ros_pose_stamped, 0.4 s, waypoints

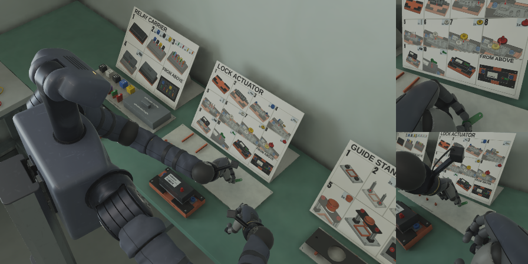R 409 -211 122, -29 52 -81, 87 50 0, 15, tips 17 26 106, 17 68 108, 6 43 74, -10 40 66, -22 39 59. L 551 -43 58, 38 -28 -88, -60 -80 0, 0, tips 15 -37 123, 17 -54 124, 7 -44 67, -10 -40 59, -21 -40 53. Camera -113 -804 1388, 38 56 -73, 82 -57 -1
right_pose: {position: {x: 0.4090, y: -0.2115, z: 0.1217}, orientation: {x: -0.476, y: -0.822, z: -0.158, w: 0.268}}
right_gripper: {position: 0.0148}
right_thumb: {thumb_x: 0.0172, thumb_y: 0.0259, thumb_z: 0.1061}
right_index: {index_x: 0.0171, index_y: 0.0679, index_z: 0.1077}
right_middle: {middle_x: 0.0058, middle_y: 0.0434, middle_z: 0.0741}
right_ring: {ring_x: -0.0098, ring_y: 0.0400, ring_z: 0.0660}
right_little: {little_x: -0.0217, little_y: 0.0389, little_z: 0.0593}
left_pose: {position: {x: 0.5505, y: -0.0432, z: 0.0575}, orientation: {x: 0.921, y: -0.305, z: 0.231, w: 0.074}}
left_gripper: {position: 0.0000}
left_thumb: {thumb_x: 0.0152, thumb_y: -0.0368, thumb_z: 0.1234}
left_index: {index_x: 0.0175, index_y: -0.0538, index_z: 0.1244}
left_middle: {middle_x: 0.0068, middle_y: -0.0437, middle_z: 0.0669}
left_ring: {ring_x: -0.0096, ring_y: -0.0400, ring_z: 0.0592}
left_little: {little_x: -0.0212, little_y: -0.0402, little_z: 0.0534}

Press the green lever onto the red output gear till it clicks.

right_pose: {position: {x: 0.4082, y: -0.2103, z: 0.1223}, orientation: {x: -0.477, y: -0.823, z: -0.158, w: 0.267}}
right_gripper: {position: 0.0146}
right_thumb: {thumb_x: 0.0177, thumb_y: 0.0254, thumb_z: 0.1060}
right_index: {index_x: 0.0173, index_y: 0.0676, index_z: 0.1073}
right_middle: {middle_x: 0.0063, middle_y: 0.0435, middle_z: 0.0737}
right_ring: {ring_x: -0.0098, ring_y: 0.0398, ring_z: 0.0659}
right_little: {little_x: -0.0213, little_y: 0.0389, little_z: 0.0589}
left_pose: {position: {x: 0.4775, y: -0.0187, z: 0.0833}, orientation: {x: 0.806, y: -0.540, z: 0.203, w: 0.132}}
left_thumb: {thumb_x: 0.0164, thumb_y: -0.0493, thumb_z: 0.1195}
left_index: {index_x: 0.0187, index_y: -0.0439, index_z: 0.1204}
left_middle: {middle_x: 0.0068, middle_y: -0.0448, middle_z: 0.0630}
left_ring: {ring_x: -0.0105, ring_y: -0.0418, ring_z: 0.0565}
left_little: {little_x: -0.0212, little_y: -0.0412, little_z: 0.0514}
